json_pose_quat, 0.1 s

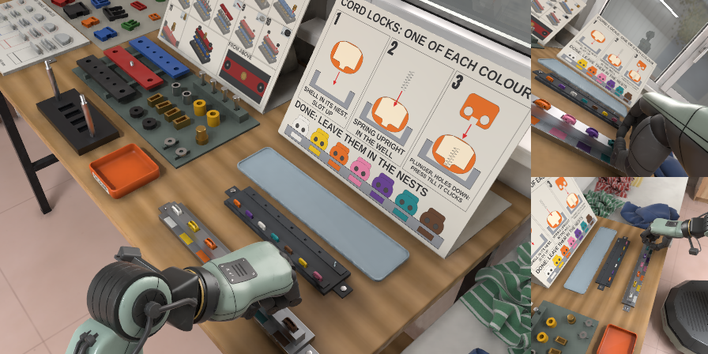R 543 -38 44, 27 -14 -95, 84 -44 31, 0, tips 22 47 129, 25 63 131, 8 52 83, -13 50 73. Base. Camera 162 -255 713, 62 36 -70, 49 -87 -1
{"arm": {"position": [0.543, -0.038, 0.044], "rotation": [0.132, 0.845, 0.511, 0.081], "gripper": 0.000, "thumb": [0.022, 0.047, 0.129], "index": [0.025, 0.063, 0.131], "middle": [0.008, 0.052, 0.083], "ring": [-0.013, 0.050, 0.073]}, "base": [0.000, 0.000, 0.000]}

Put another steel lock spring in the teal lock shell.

{"arm": {"position": [0.541, -0.038, 0.043], "thumb": [0.023, 0.049, 0.128], "index": [0.026, 0.062, 0.129], "ring": [-0.013, 0.049, 0.074]}}
